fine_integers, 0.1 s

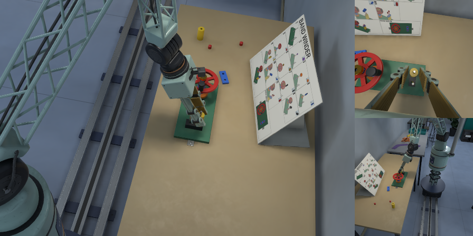R 692 180 87, 36 -22 -90, -52 -85 0, 40. Base. Camera 199 -626 1331, 27 53 -80, 93 -36 7
69184,17959,8672,28443,-8073,6375,4021,0,0,0

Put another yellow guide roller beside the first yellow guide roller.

69184,17959,9472,28448,-8050,6377,5421,2,2,-1
